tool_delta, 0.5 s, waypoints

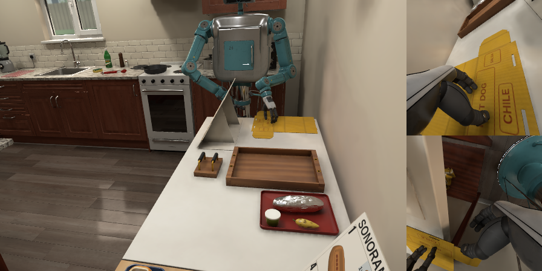R 223 667 1797, 72 0 -70, 6 100 6, 40, tips 15 20 124, 21 74 125, 4 75 126. L 357 654 1622, -1 100 -1, -36 1 93, 54, tips 16 -15 124, 21 -83 125, 4 -83 125. Base. Camera 670, -3 41 91, 100 7 0

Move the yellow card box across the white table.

R497504508499489491501t500500500i500500500m500500500 L497502506499499500505t499504500i500500500m500500500
